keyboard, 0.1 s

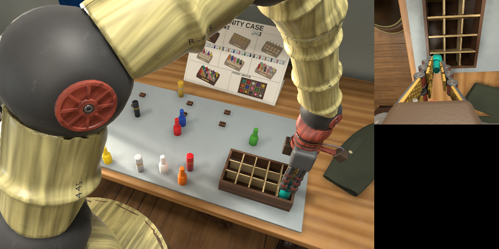R 278 705 448, 0 100 0, 36 0 93, 14. Base. Camera 820, -1 72 69, 100 1 0

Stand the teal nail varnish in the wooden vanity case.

> f6 x14
